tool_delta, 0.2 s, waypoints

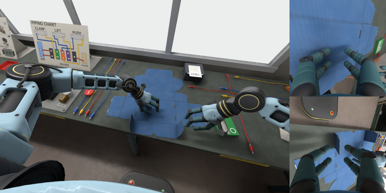R 205 471 227, -50 86 6, -86 -51 11, 32, tips 18 -24 131, 19 24 131, -19 24 131, -19 -24 131. L 47 548 349, 56 82 -7, 82 -57 -11, 32, tips 19 24 131, 19 -25 131, -19 -24 131, -19 24 131. Base. Head 11 52. Camera 578, 0 78 62, 100 0 0

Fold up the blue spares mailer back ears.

R499501501500500500499t500500500i500499499m500499499r500500500 L500495504500500500511t500501500i500489502m500485502r500500500
